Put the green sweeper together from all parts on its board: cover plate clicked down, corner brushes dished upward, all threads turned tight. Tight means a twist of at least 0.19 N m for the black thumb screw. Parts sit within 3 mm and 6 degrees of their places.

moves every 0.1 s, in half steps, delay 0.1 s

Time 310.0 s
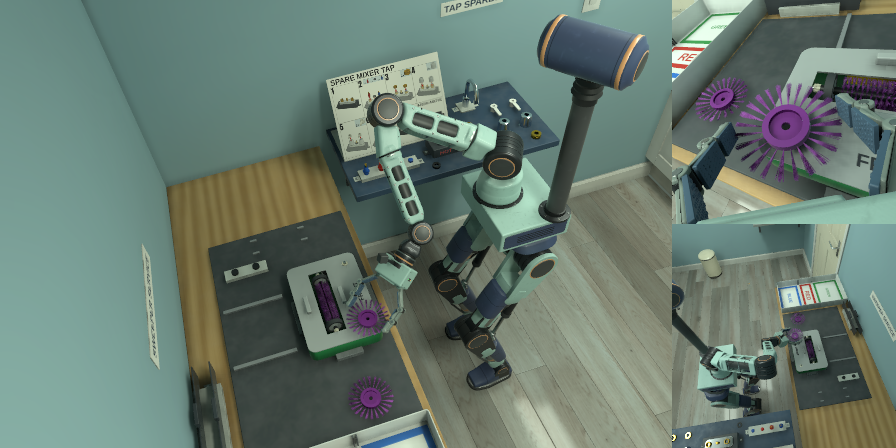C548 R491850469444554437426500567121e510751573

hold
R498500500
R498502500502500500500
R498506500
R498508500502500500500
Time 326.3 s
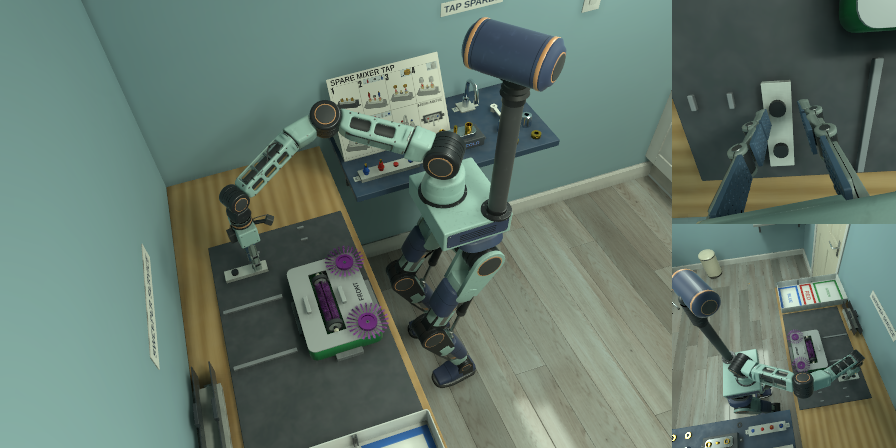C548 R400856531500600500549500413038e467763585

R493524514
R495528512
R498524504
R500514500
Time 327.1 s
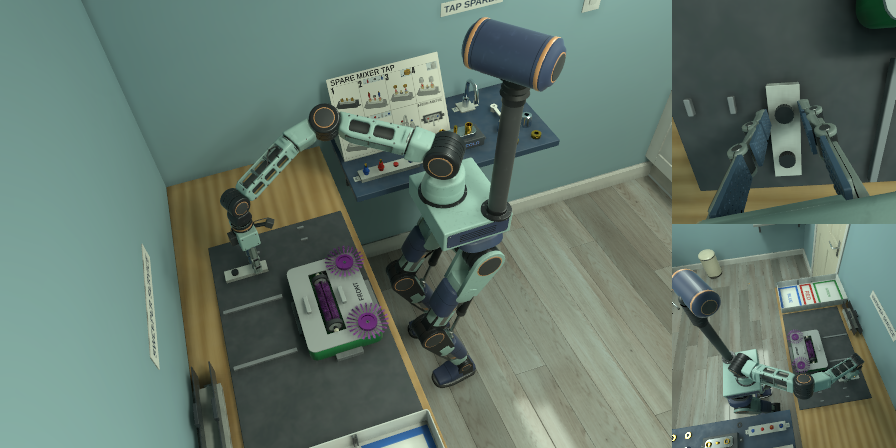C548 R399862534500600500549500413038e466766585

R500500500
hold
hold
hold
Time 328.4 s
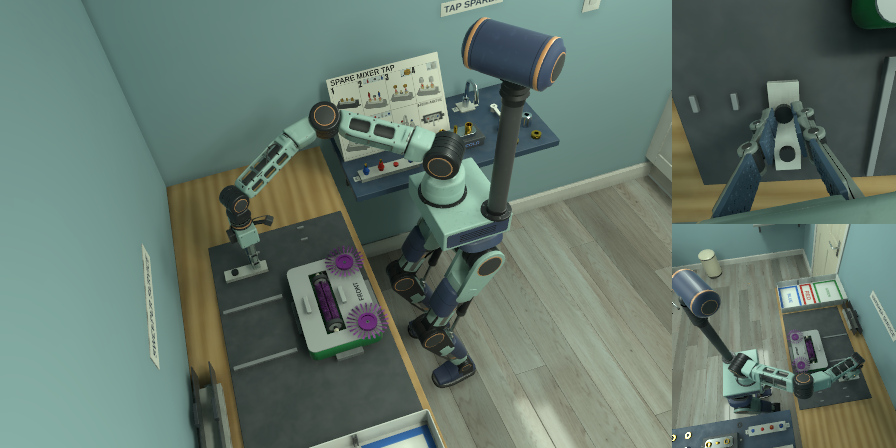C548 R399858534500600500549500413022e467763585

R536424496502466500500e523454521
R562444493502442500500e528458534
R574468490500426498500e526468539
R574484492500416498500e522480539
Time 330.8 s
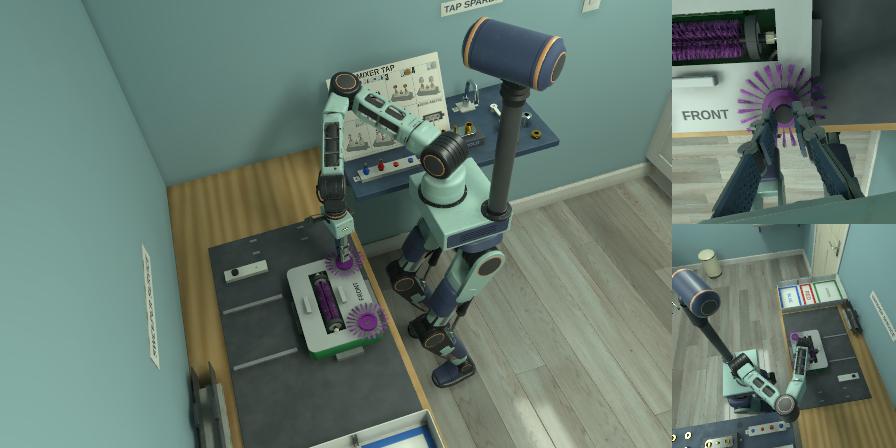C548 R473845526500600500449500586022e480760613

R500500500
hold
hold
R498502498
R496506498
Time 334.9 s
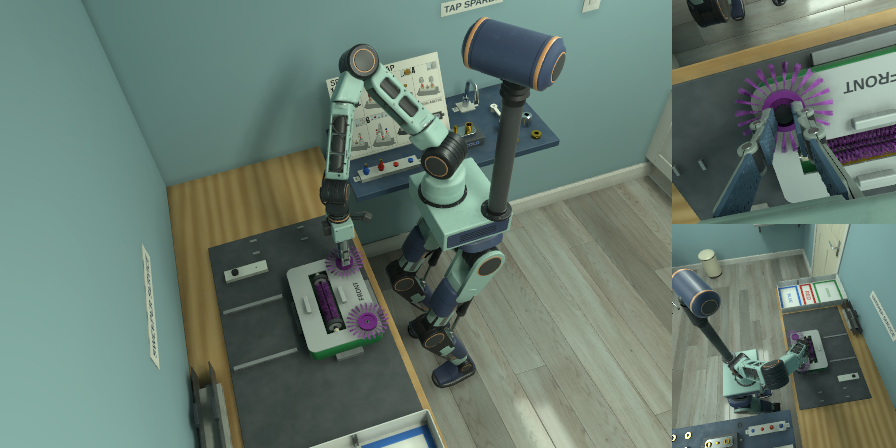C548 R473849525499600499523499403022e494721590

R500498500496592498500
R500498500498594498500
R498498500498592498500
R498498500496592500500
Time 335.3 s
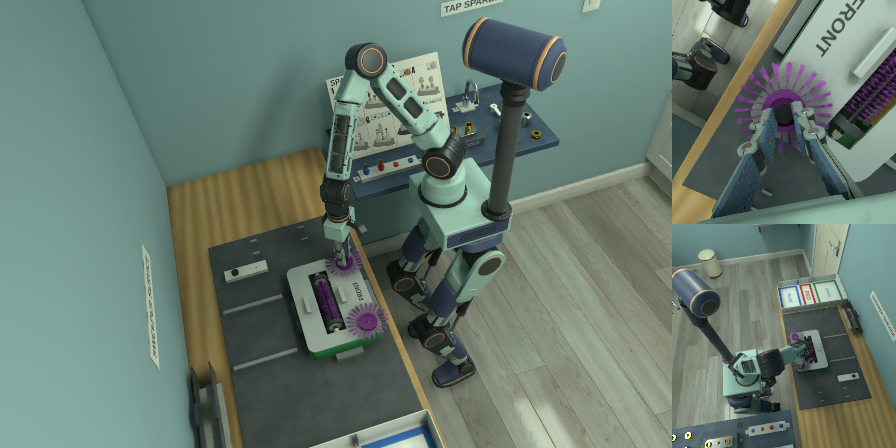C548 R473849525499600498455498411022e499715581

R498498500496592500500
R498498500498592498500
R498498500498592498500
R498498500498592500500
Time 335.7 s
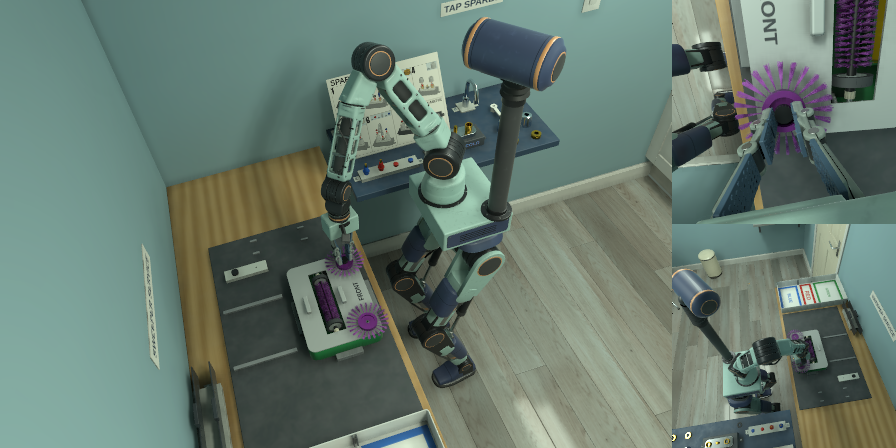C548 R473849525498600497408497460022e504710572

R498498500498592498500
R498498500498594498500
R498498500498592500500
R500500502500592500500
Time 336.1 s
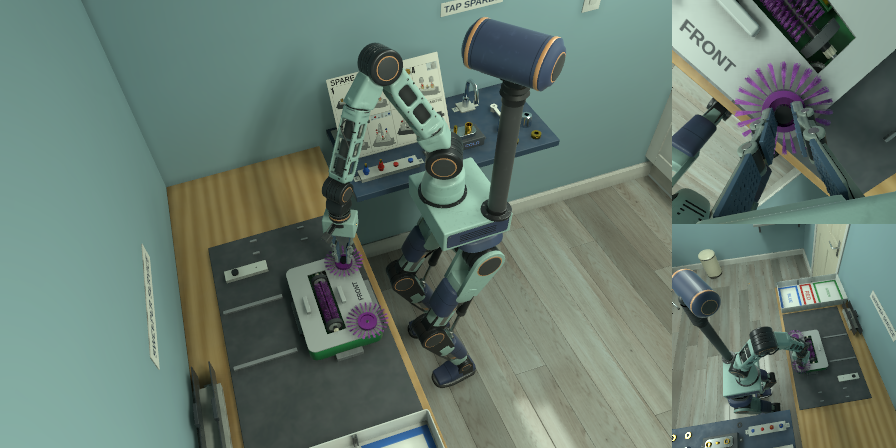C548 R473849525497600498404498529022e508707564

R495500516500598498500
R491498523500594498500
R498498504502558502500
R500498500504528504510
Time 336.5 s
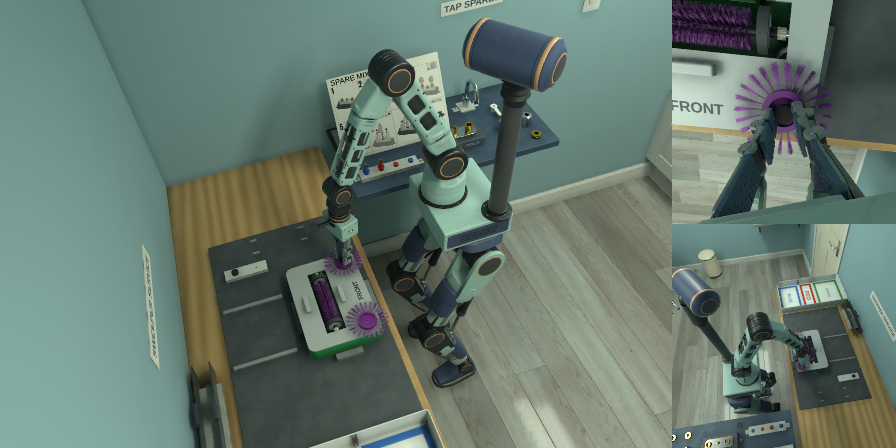C548 R473849525497600498442500581022e514704551

R498498500502510502500
hold
hold
hold
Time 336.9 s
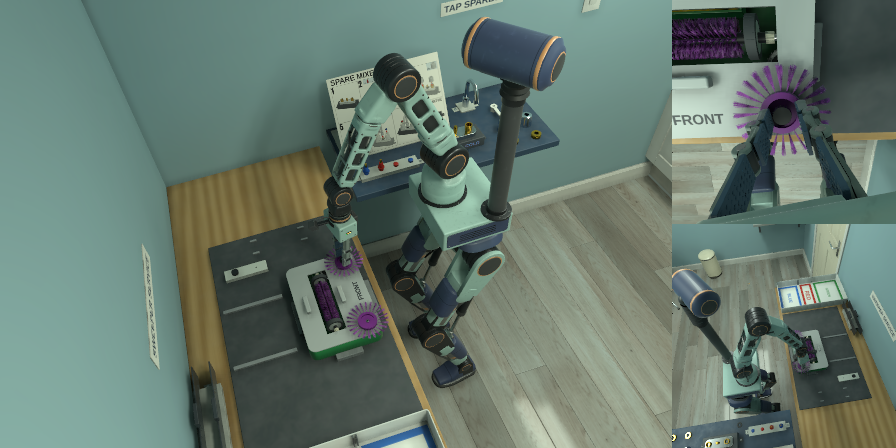C548 R472849526496600499448498585032e518704544

hold
hold
R502498500504450500500e504500492
R502498500506400500500
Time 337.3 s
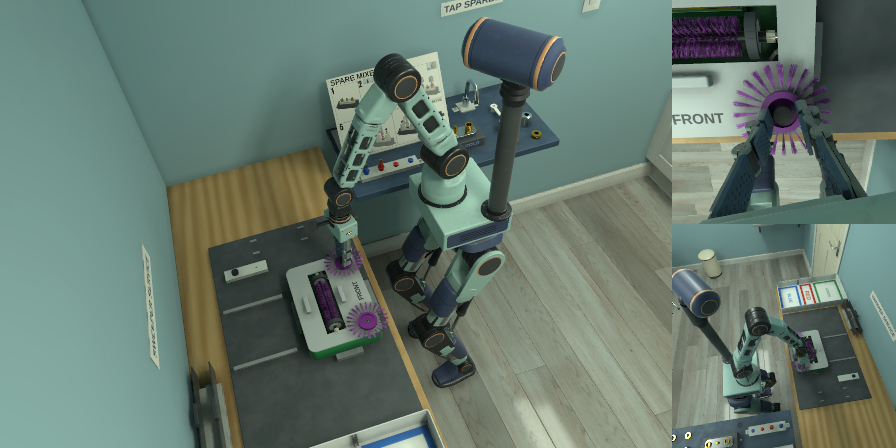C548 R473849525496600500444498583032e518704544

R500498500506382500500
R498498502506382500500
R500498500504380500500
R500500498504382500500
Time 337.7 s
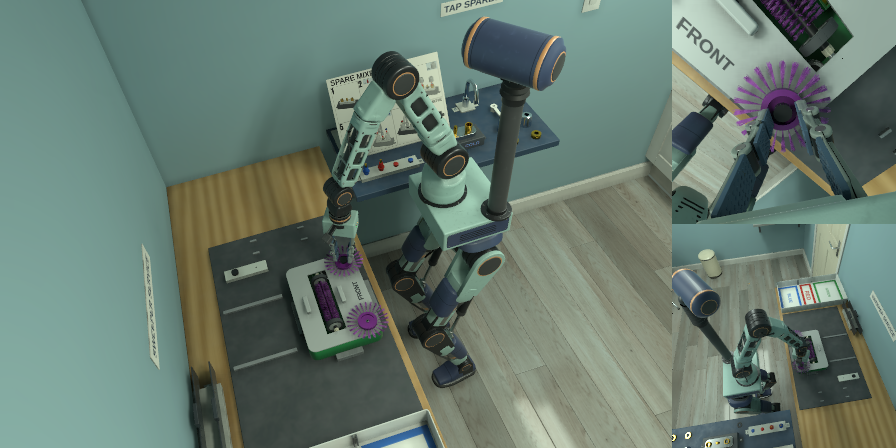C548 R473848526496600500400496509032e517704547

R500500500506382500500
R500500500506382500500
R500500500504384500500
R500500500504382500500
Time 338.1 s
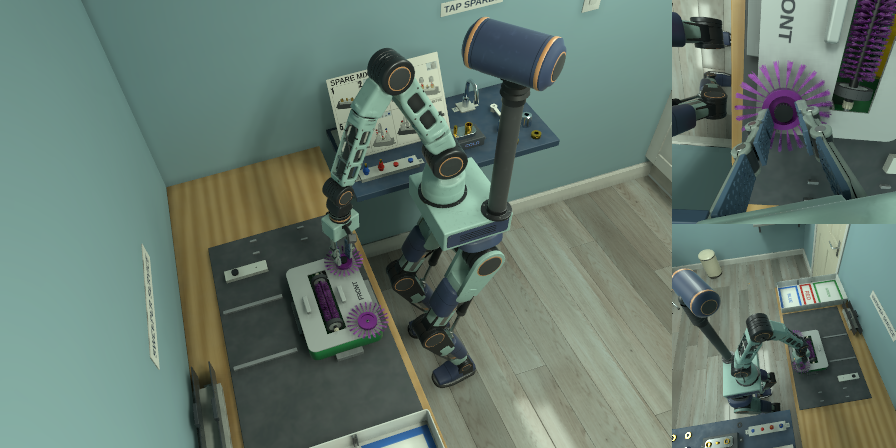C548 R473848525496600500431498428032e514704551

R502500500504380500500
R502502498504382500500
R500502500504382500500
R500500500504380500500
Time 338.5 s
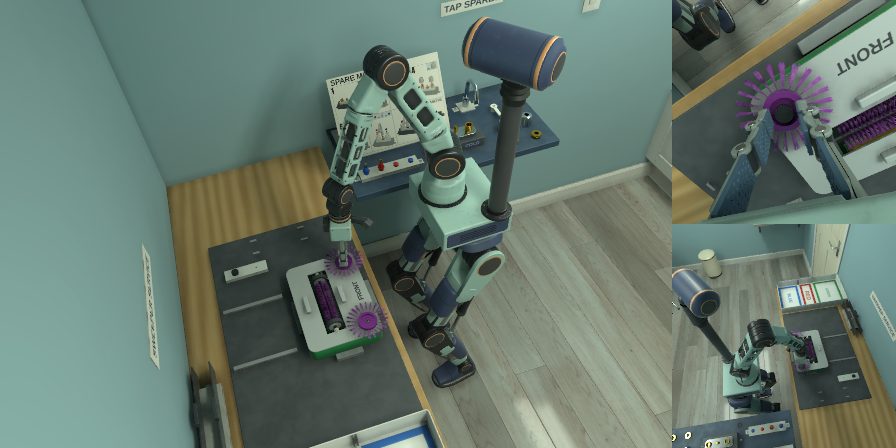C548 R473848525497600500502500400032e512705557

R500500500504382500500
R502500500504382500500
R500500498502382500500e478514541
R500500500502382500500
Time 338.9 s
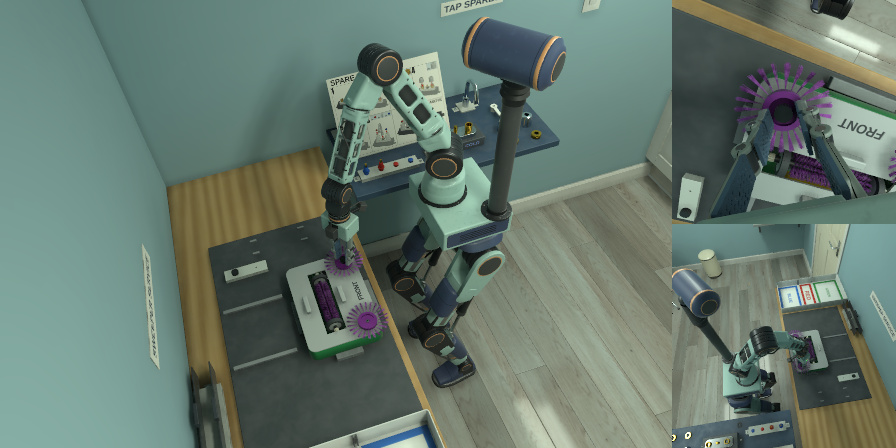C548 R473848525498600500586502449032e508706564

R500500500502382500500
R502500500502382500500
R500500500502382500500
R500502500502382500500e473526548
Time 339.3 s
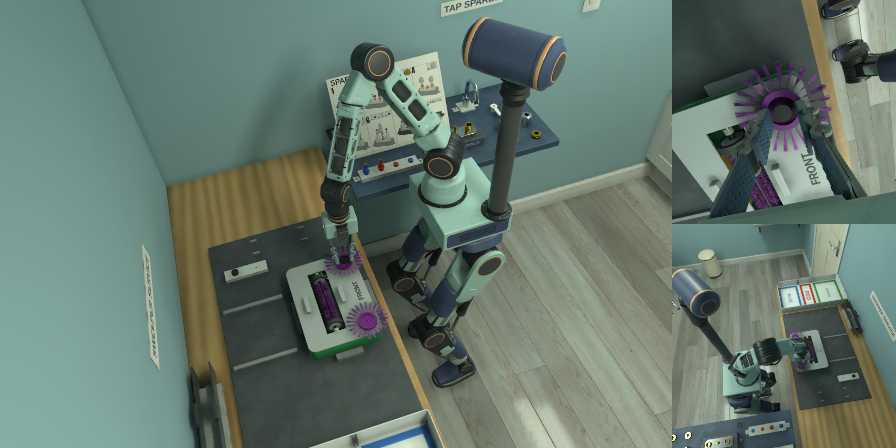C548 R473848525499600499594501535032e503710573

R500502500502382500500
R500502500500382500500
R500502498500382502500
R502502498500380502500
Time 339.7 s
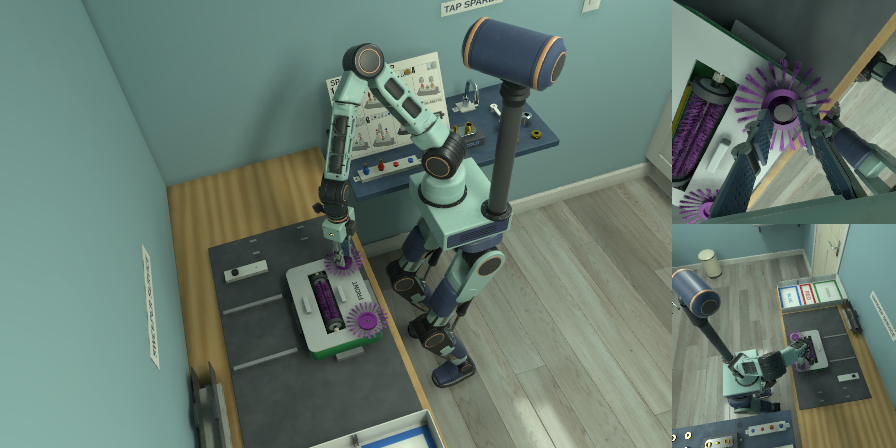C548 R473849525500600500531500595032e497716583

R502502500502380500500e473542546
R500502502502390500500
R498502500500432500500
R500500500500476500500
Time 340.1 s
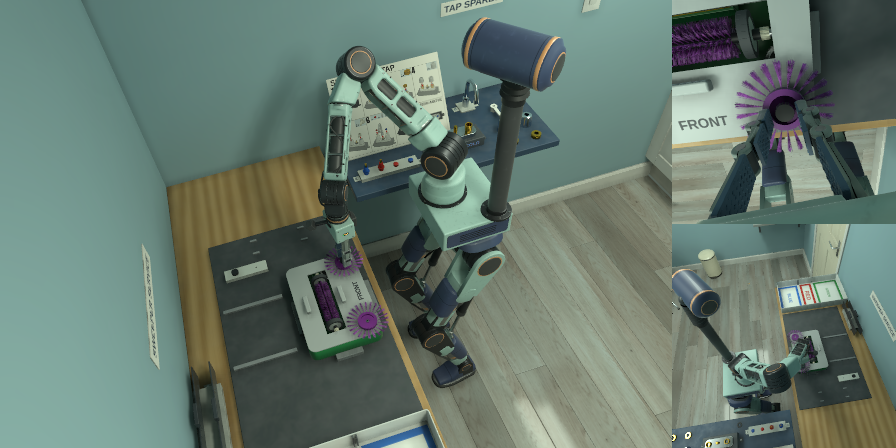C548 R473849526500600500451500587032e492725592

hold
hold
R502500500500502500484
hold
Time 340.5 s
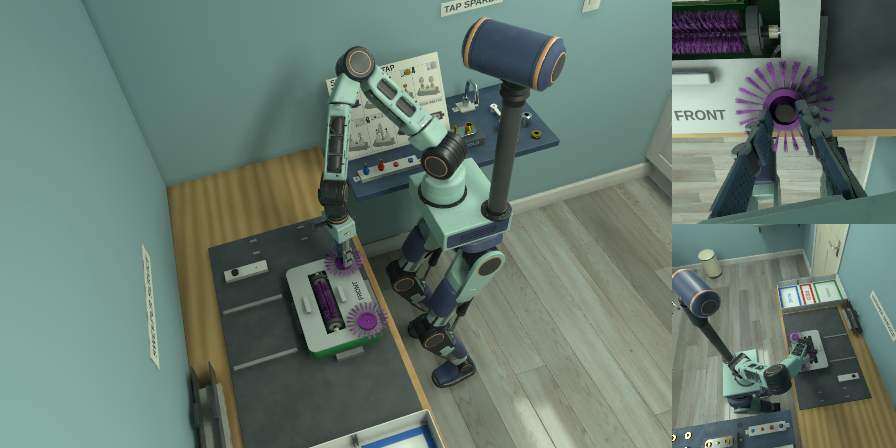C548 R473849526500600501447500585032e491726593

R500500498
hold
hold
hold
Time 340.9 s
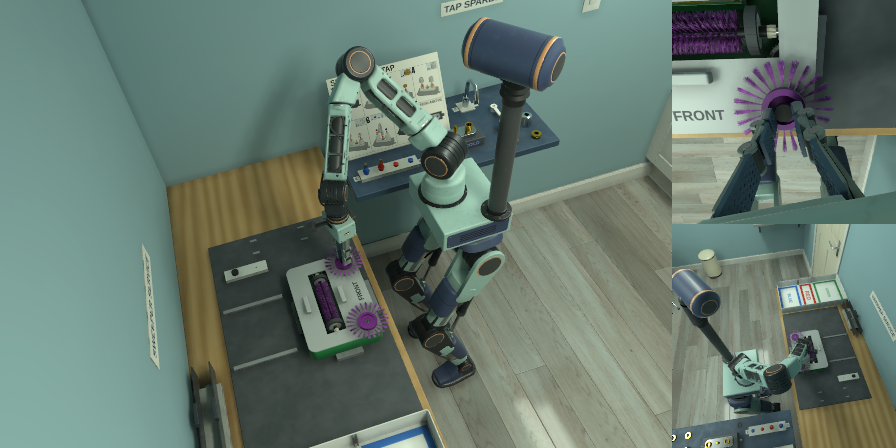C548 R473849526500600501448499585022e491725593

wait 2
R500502496498506500500
R500502496498538500500
R500502496498574500500
R500502498500590500500
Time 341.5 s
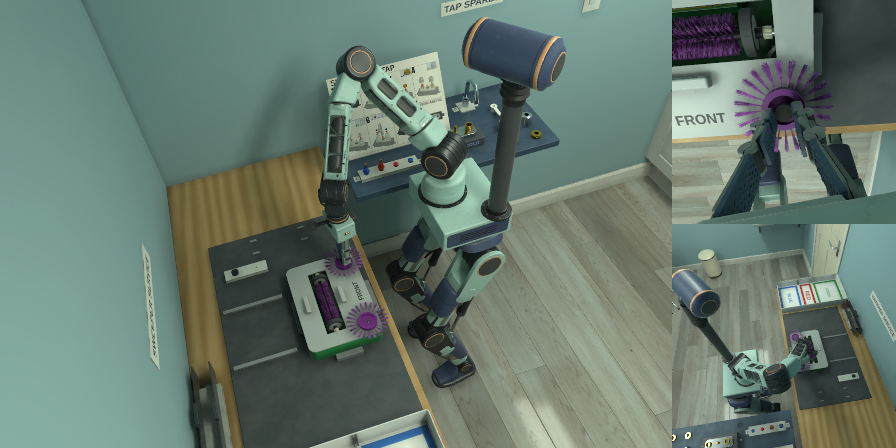C548 R473849526500600500458500591022e492724592

R500502498500592498500
R498502498498592498500
R498502500500594500500
R498502500500594500500
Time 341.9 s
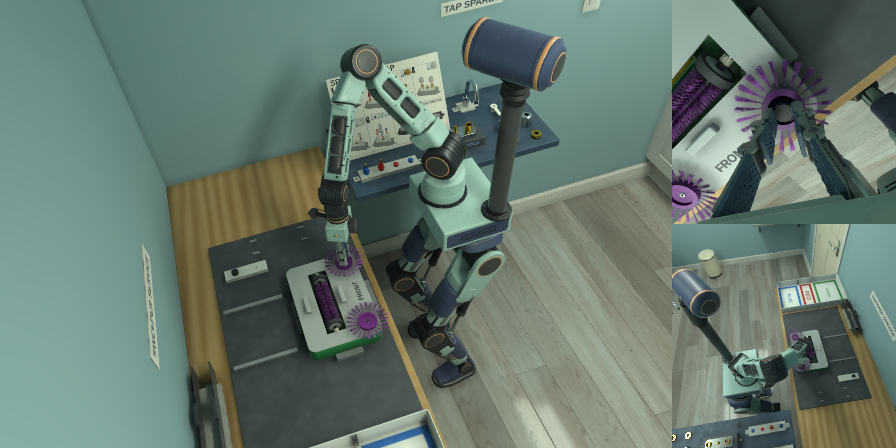C548 R473849525501600500516500599022e496718584

R498502500500594500500
R498502502500594500500
R500502502500592500500
R500502502500592500500
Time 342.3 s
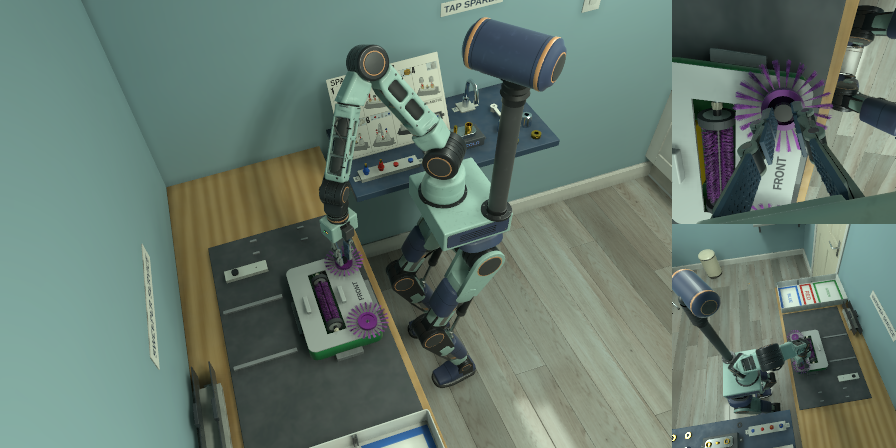C548 R473849525500600500581500558022e501712576

R500502504500592498500
R500502504500594498500
R500502504502594498500
R500502504502592498500
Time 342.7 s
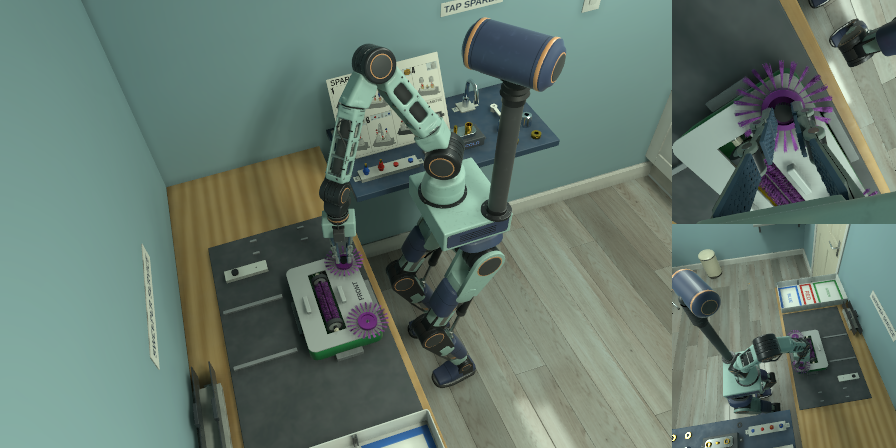C548 R473849525499600499600500492022e505709568

R502502504500592498500
R502502504498594498500
R502502504498594496500
R502502504496594496500
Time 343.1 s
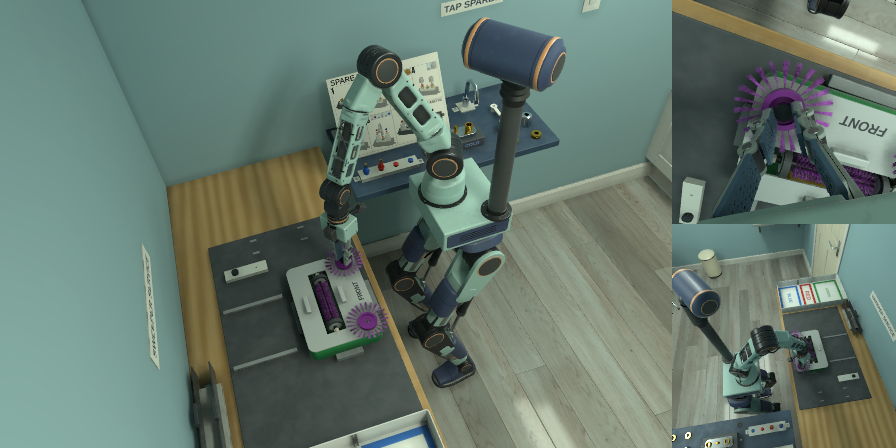C548 R472849525499600499572500431022e508707562

R502502504498594498500
R502500502498594498500
R502500502498594498500
R502500502498594498500
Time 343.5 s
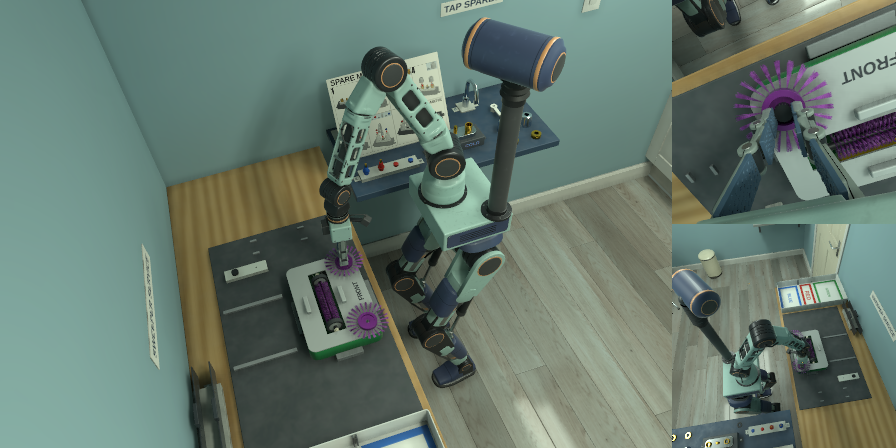C548 R472849525499600499511499401022e511706556

R502500502498592500500
R502500500496592500500
R502500500496592500500
R502500500496592500500
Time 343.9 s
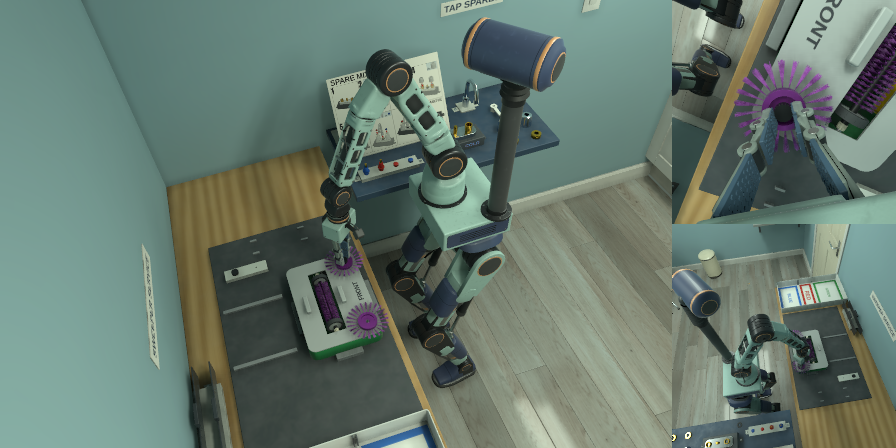C548 R473849525499600500444499417022e513705551

R500500500498592500500
R500500500498592500500
R500500500498592500500
R498500500498592502500
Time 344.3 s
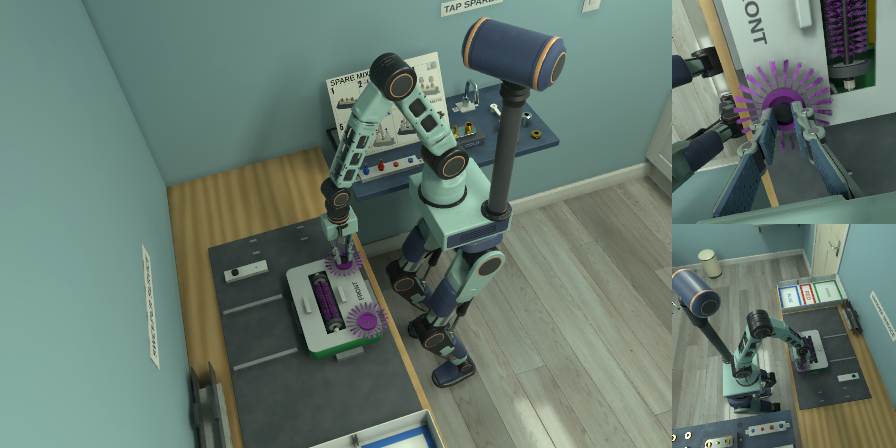C548 R473849526499600500404499473022e516705546

R498500500498590502500
R498500500498592502500
R496500500500592502500
R496500500500594500500
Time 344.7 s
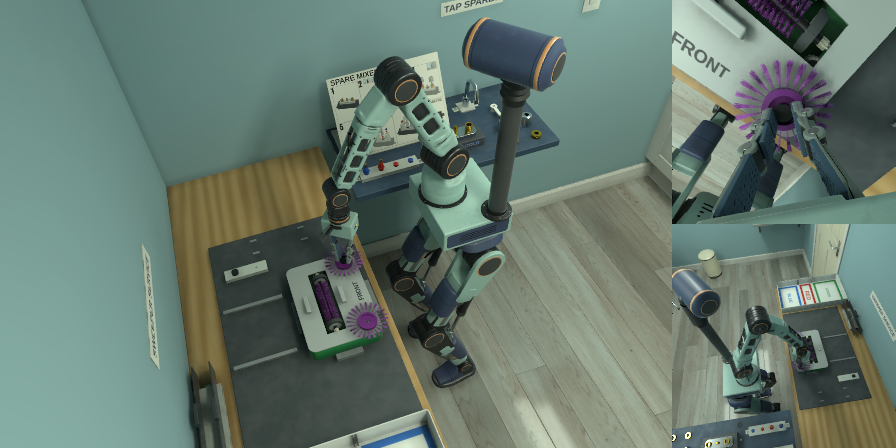C548 R473849525499600500408499540022e518705541

R496500502500578502500
R496500502500550502500
R496500502500524500510
hold
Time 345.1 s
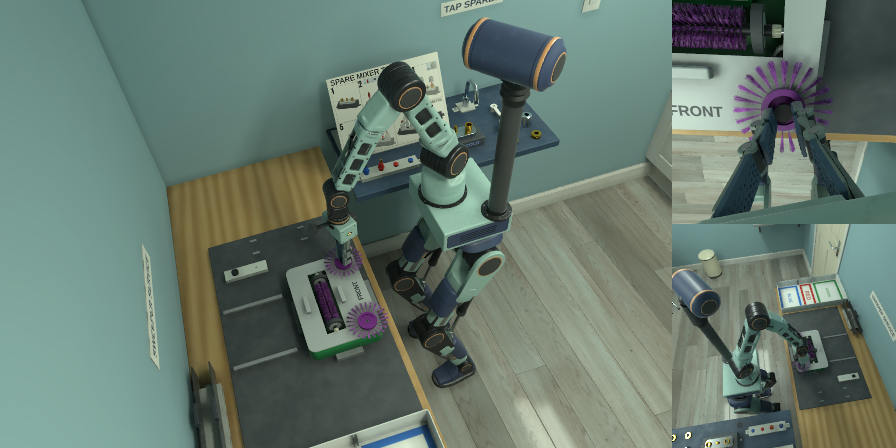C548 R473849525499600501444499583022e520706537

R498500502500502502500
hold
hold
hold
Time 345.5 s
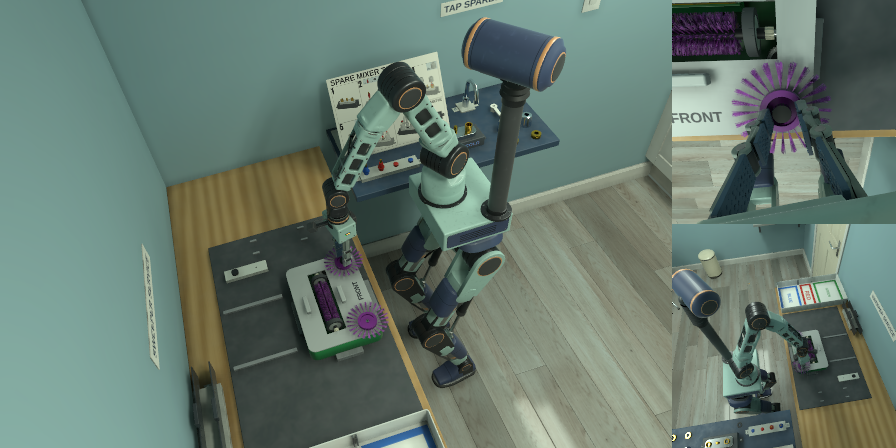C548 R473849526499600501447499585032e520706537

R500498500502450500500
R500498498502400498500
R500498500502382498500
R500498500502380498500
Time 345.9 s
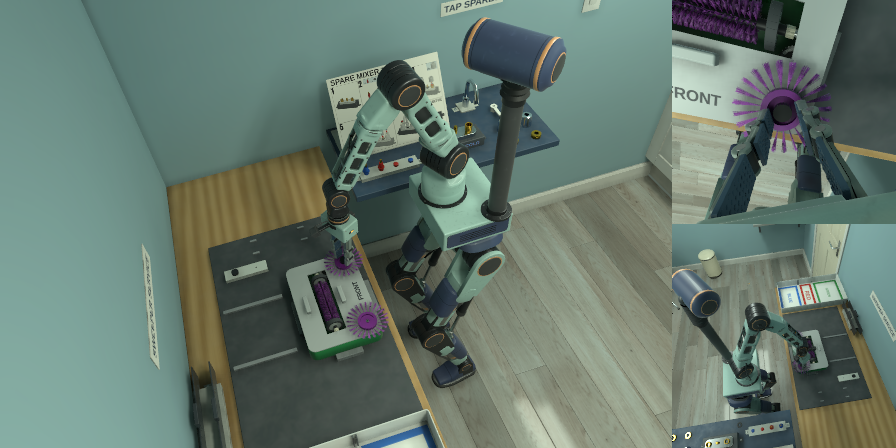C548 R473849525499600501420498561032e519705539

R500498500502382498500
R500500498502382498500
R500500498500382498500
R500500500500382500500
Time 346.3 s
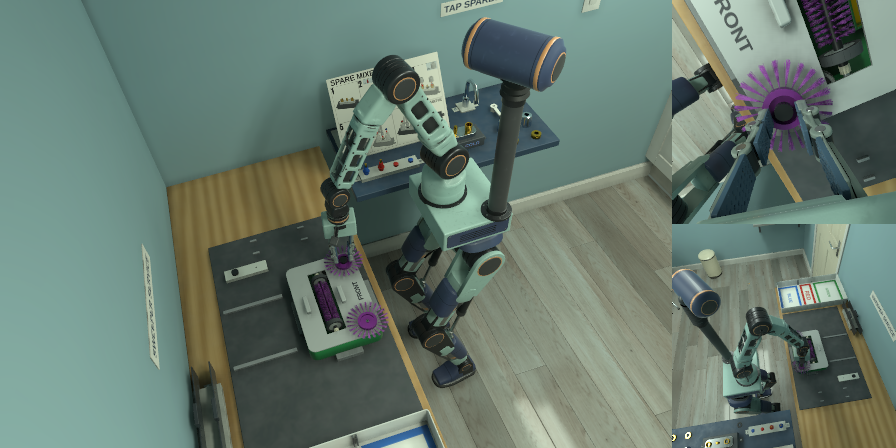C548 R473849525499600502403500475032e517705544

R500500500502382500500
R502500500502382500500
R500500500502382498500
R500500500502382498500e482502533
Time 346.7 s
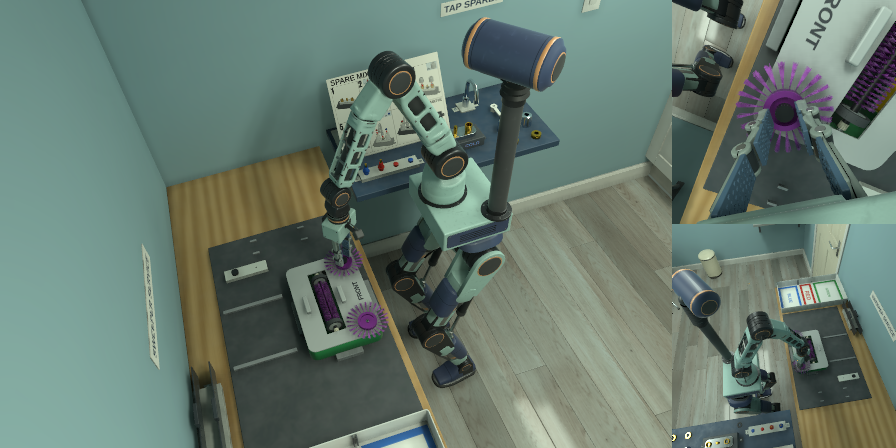C548 R473849525499600501459500409032e514705550

R500502498502382500500
R500500500500382500500
R500500500500384498500
R500500500502382500500
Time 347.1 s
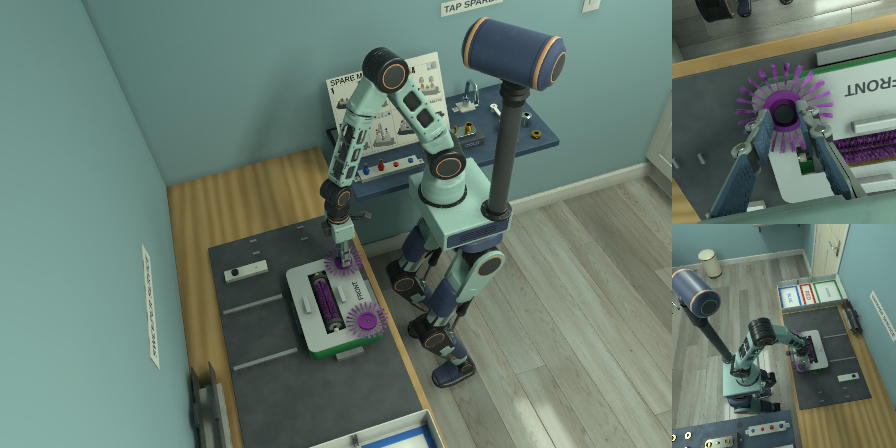C548 R473849525499600501546501411032e511705556

R500500498502382500500
R502500500500382500500
R500500500500382500500
R500500500500384500500
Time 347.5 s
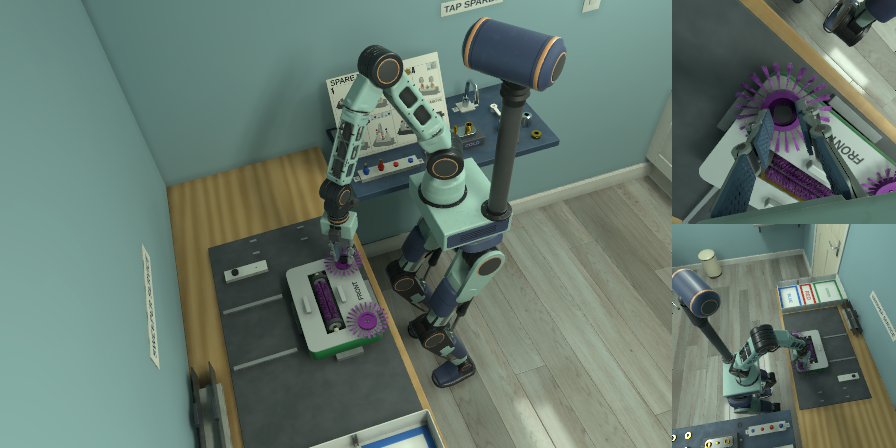C548 R473849525499600500598501481032e508707563

R500500498502382500500
R500502500502380500500e476518543
R502502500500382500500
R500502500500384500500
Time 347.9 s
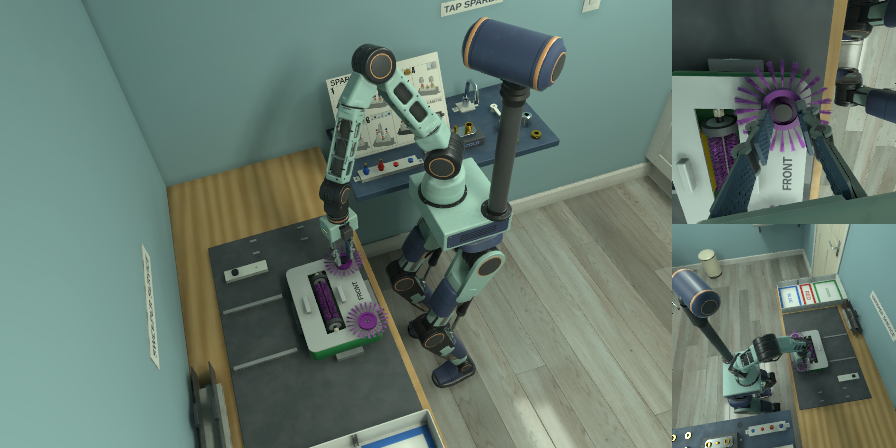C548 R473849525500600501576500565032e503710571

R502502500500384500500
R500502500500382500500
R500502500500382500500
R500502500500390502500
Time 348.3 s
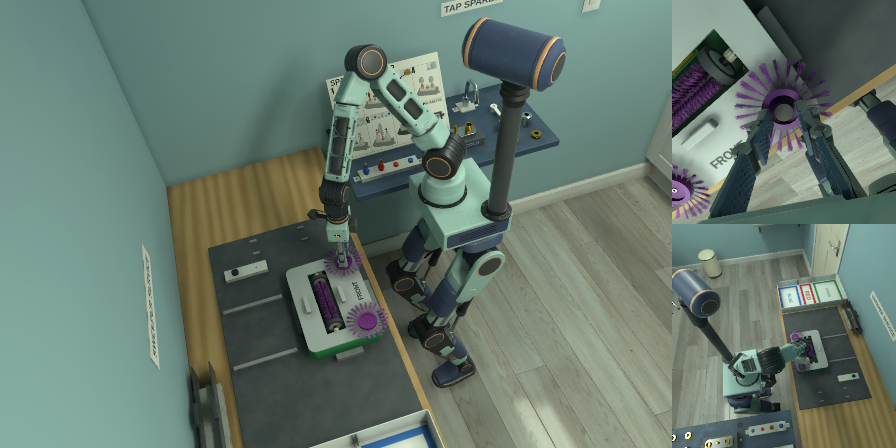C548 R473849525500600500498500600032e498715580

R500500500500432502500
R502500500500476500500
hold
hold
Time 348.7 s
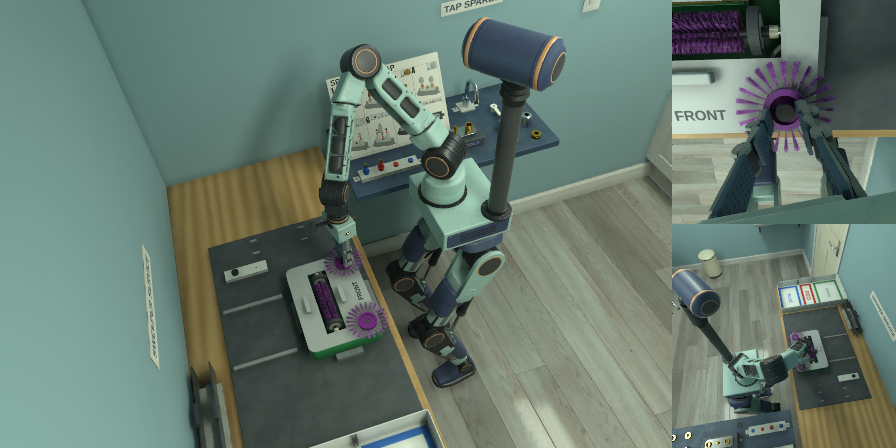C548 R473849525500600500447500585032e495719586

R500500500500500500484
hold
hold
hold
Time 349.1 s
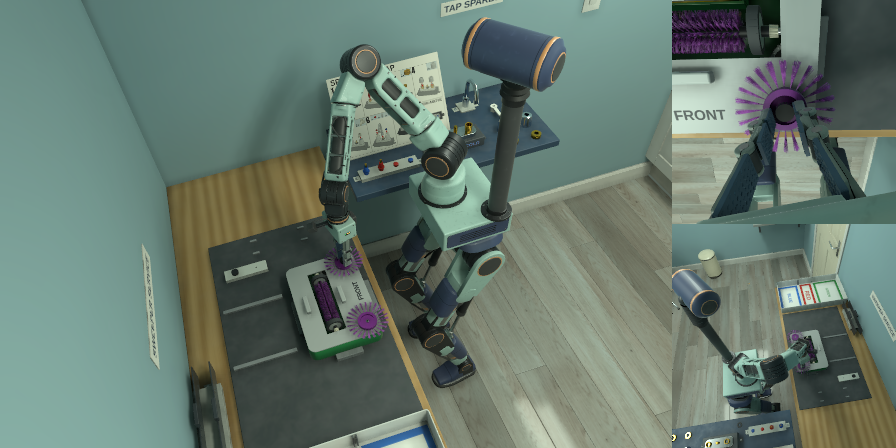C548 R473849526500600501447499585023e495719586

hold
R500500498498500500493
R500500498498500500504
hold
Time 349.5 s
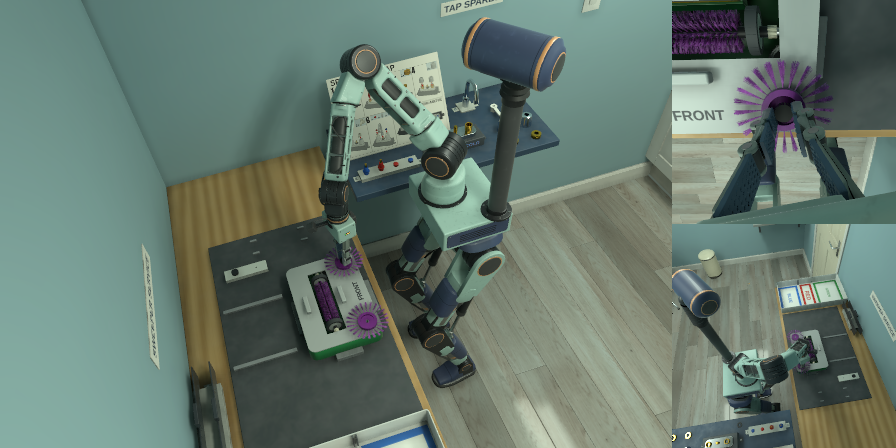C548 R473849526500600500447500585021e495719586

R500502498500506500500
R500502498500540500500
R500502498498574498500
R500502498498590498500
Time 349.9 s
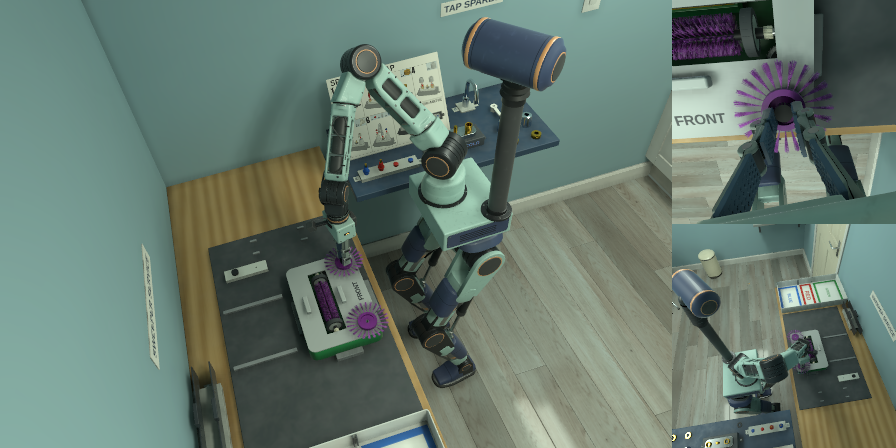C548 R473849526500600500458500591021e496718584

R500502498500592500500
R500502498500594500500
R500502500500594500500
R498502500500594500500
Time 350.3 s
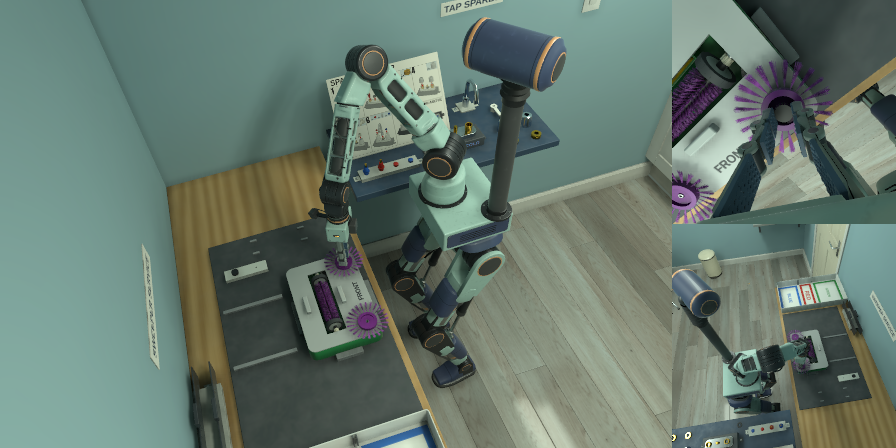C548 R473849525500600500524500597021e500713577

R498502502500592500500
R498500502500594500500
R500500502500592500500
R500500502500592500500
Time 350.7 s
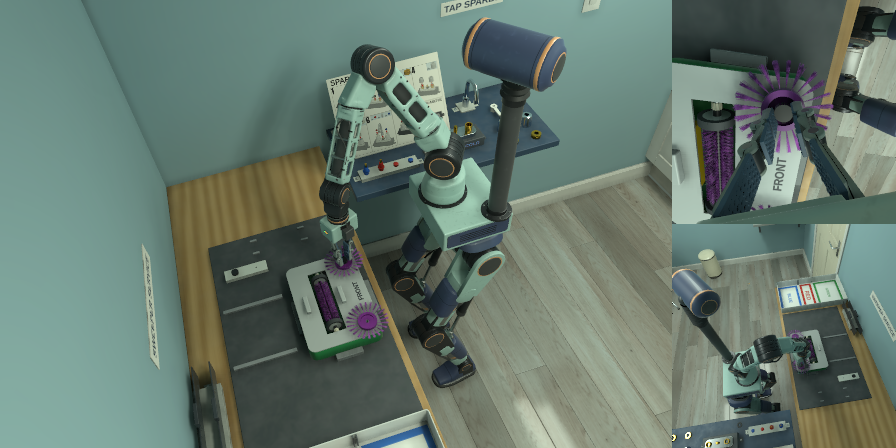C548 R473849525500600500581500558021e504710569

R500500504500592500500
R500500504500592498500
R500500504500592498500
R500500504500594498500
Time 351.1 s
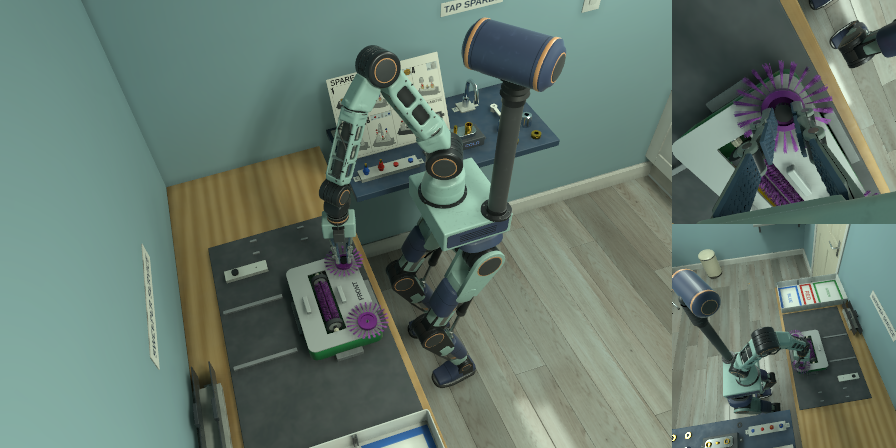C548 R473849525500600500600500493021e507707563

R502500504500594498500
R502500504500592498500
R502500504498594498500
R502500504498592498500
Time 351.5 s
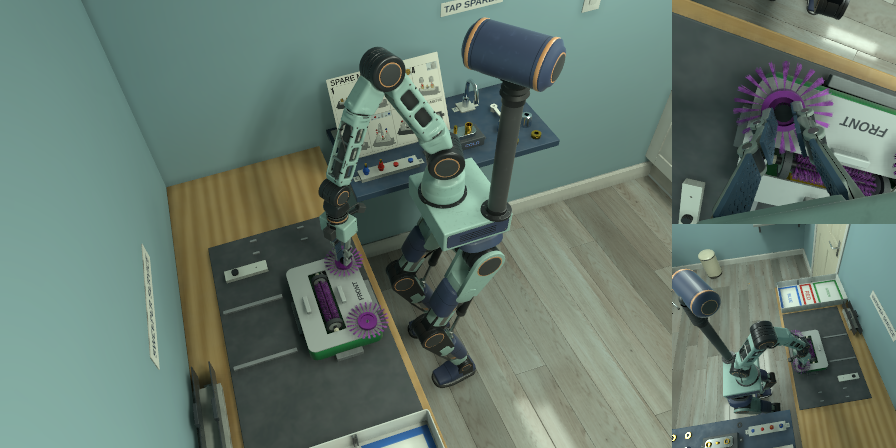C548 R472849525500600500572500430021e510706557

R502500504498592498500
R502500504498594498500
R502500502498594498500
R502500502498592498500
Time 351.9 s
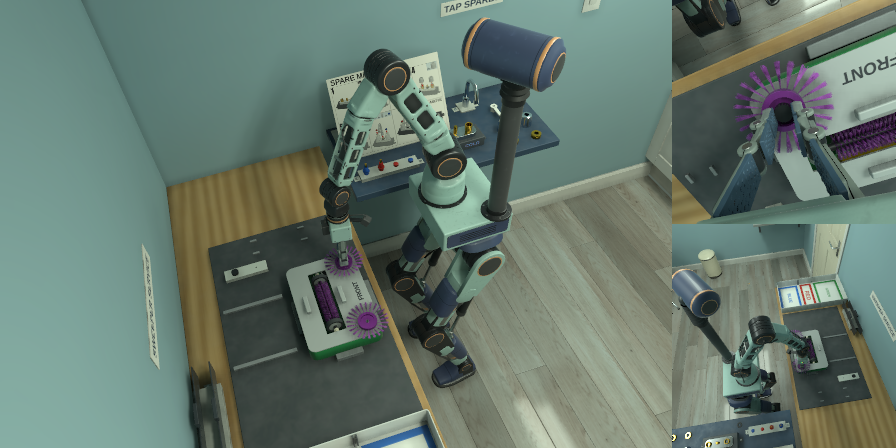C548 R472849525499600499519499402021e512705553

R502500502498592498500
R502500502496594500500
R502500502498592500500
R500500500498592498500
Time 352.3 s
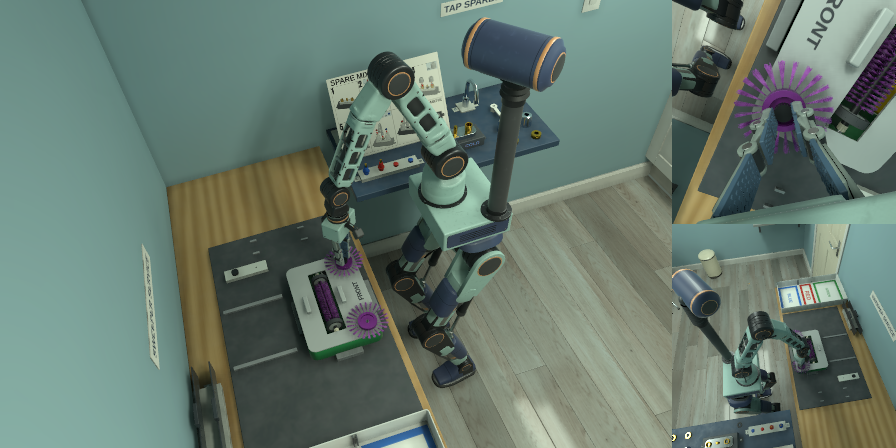C548 R473849525499600499444498417021e515705548

R500500500498592498500
R500500500498592500500
R500500500498592500500
R498500500498592500500
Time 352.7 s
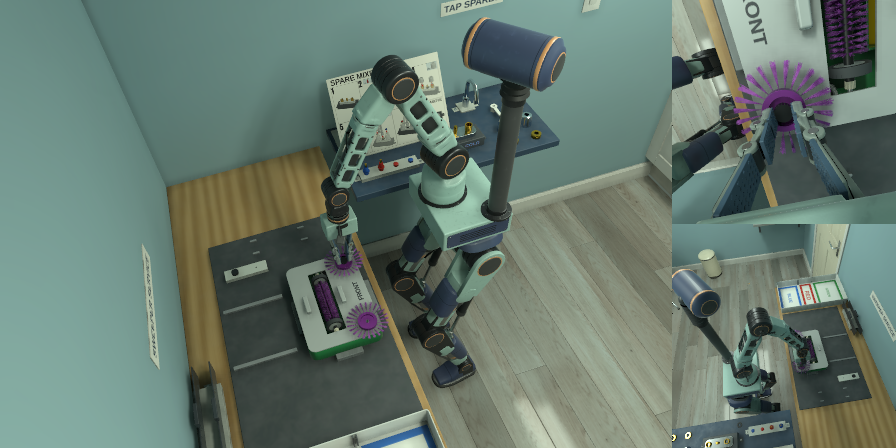C548 R473849525499600499404499473021e517705543

R498500500498592500500
R498500500500594502500
R498500500500592502500
R496498502498594502500
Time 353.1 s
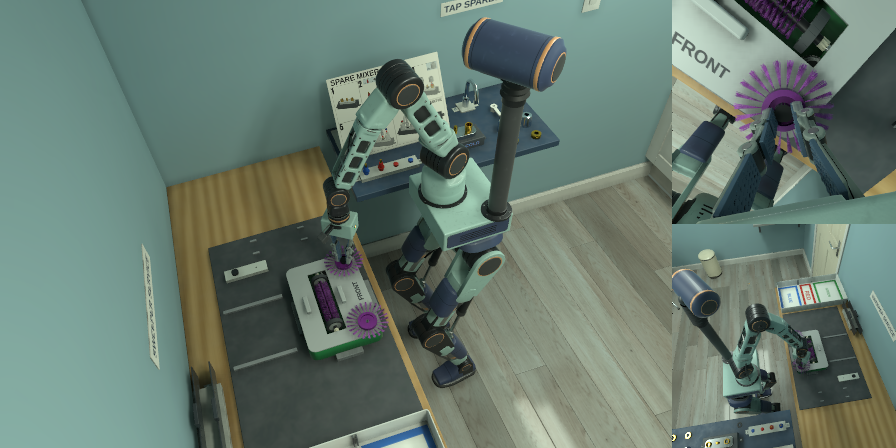C548 R473850525499600499409499540021e519705538

R496498502498594502500
R498498502500588500500
R496498502500582500500
R496498504500566502500
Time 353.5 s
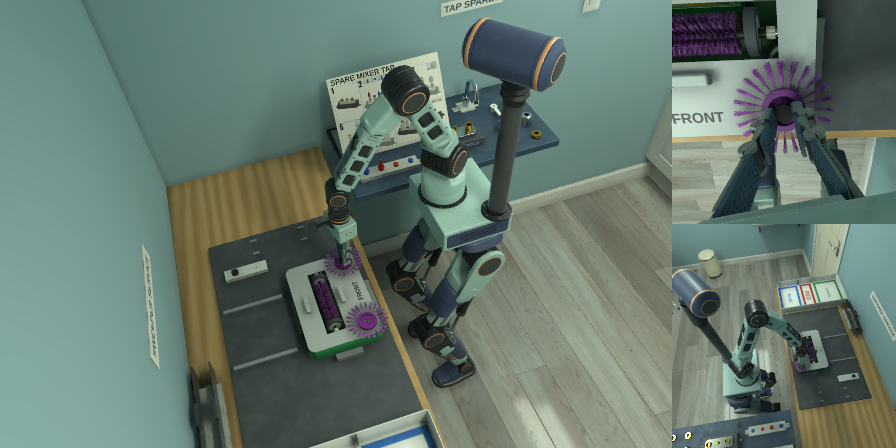C548 R473850525498600500455499589021e522706533

R496500504500548502500
R496500506502528502500
hold
hold
